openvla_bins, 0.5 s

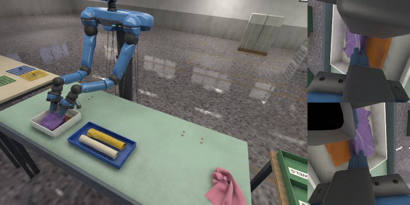R -748 68 1103, -16 99 -5, -30 -10 -95, 5. L -676 92 1080, -56 83 6, 29 12 95, 4. Base. Camera 824, 8 -81 -58

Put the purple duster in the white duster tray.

134 131 149 133 130 127 7 134 132 149 133 129 127 0 128 128 128
